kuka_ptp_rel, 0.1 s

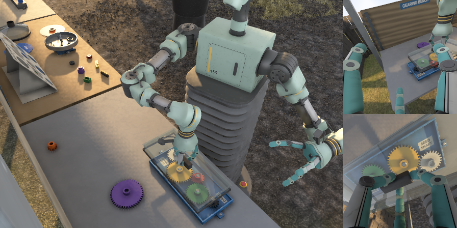R joints 81 9 -85 95 -137 116 36, 460 33 119, 1 0 -100, -98 -19 -1, 29, tips 0 -19 145, 26 16 145, -16 9 146. L joints -5 40 47 124 -107 89 -128, 407 380 275, 76 -61 -21, -54 -79 30, 142, tips 0 82 147, 71 -41 147, -71 -41 147. Torso joints 408. Base. Camera 1110 375 1042, -62 -39 -68, -55 84 2

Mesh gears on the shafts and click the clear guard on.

R: PTP_REL {A1 -0.65, A2 -0.41, A3 -0.33, A4 -0.88, A5 -0.32, A6 -0.72, A7 -0.05}
R: GRIP(14.0)
L: PTP_REL {A1 0.02, A2 0.00, A3 -0.02, A4 0.10, A5 -0.04, A6 -0.01, A7 0.09}
